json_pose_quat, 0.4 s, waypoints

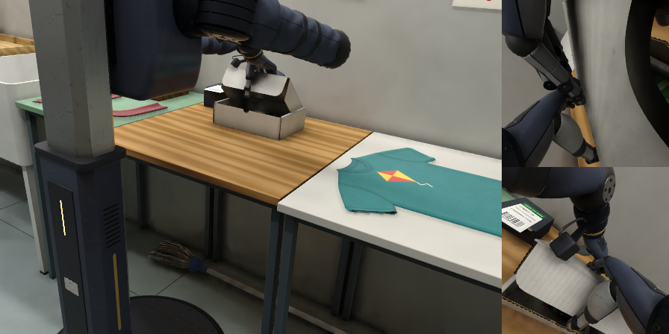R 565 2 126, 4 0 -100, 100 -2 4, 96, tips 14 -12 122, 21 109 123, 4 110 124, -13 109 121, -28 104 102. L 684 4 64, 25 0 -97, -6 100 -1, 95, tips 16 8 123, 21 -97 126, 4 -107 125, -12 -106 122, -28 -103 103. Base. Camera -635 -730 445, 79 48 -39, 54 -84 6
{"right": {"position": [0.565, 0.002, 0.126], "rotation": [0.013, 0.713, 0.701, 0.013], "gripper": 0.096, "thumb": [0.014, -0.012, 0.122], "index": [0.021, 0.109, 0.123], "middle": [0.004, 0.110, 0.124], "ring": [-0.013, 0.109, 0.121], "little": [-0.028, 0.104, 0.102]}, "left": {"position": [0.684, 0.004, 0.064], "rotation": [0.124, -0.029, 0.992, -0.003], "gripper": 0.095, "thumb": [0.016, 0.008, 0.123], "index": [0.021, -0.097, 0.126], "middle": [0.004, -0.107, 0.125], "ring": [-0.012, -0.106, 0.122], "little": [-0.028, -0.103, 0.103]}, "base": [0.000, 0.000, 0.000]}

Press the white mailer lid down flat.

{"right": {"position": [0.567, 0.002, 0.123], "rotation": [-0.041, 0.710, 0.702, -0.040], "gripper": 0.089, "thumb": [0.014, -0.007, 0.123], "index": [0.021, 0.102, 0.125], "middle": [0.004, 0.103, 0.126], "ring": [-0.013, 0.107, 0.122]}, "left": {"position": [0.683, 0.004, 0.062], "rotation": [0.123, -0.027, 0.992, -0.004], "thumb": [0.018, 0.008, 0.123], "index": [0.023, -0.097, 0.126], "little": [-0.028, -0.105, 0.103]}}
